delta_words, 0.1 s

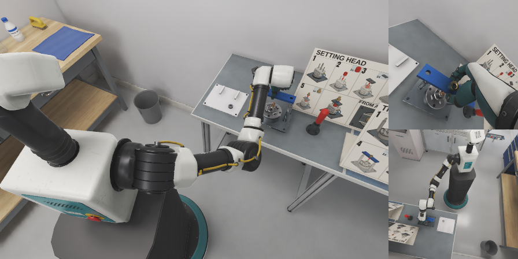R 304 759 679, 0 100 0, 48 0 88, 33, tips 15 23 124, 24 70 125, 7 70 125, -10 43 56, -22 41 51. Base. Camera 928, -6 83 55, 100 8 0

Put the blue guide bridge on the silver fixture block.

R right 9 down 3 near 5 tipaway 0 close 14t502521495i499489497m499489497r500500500l501500500
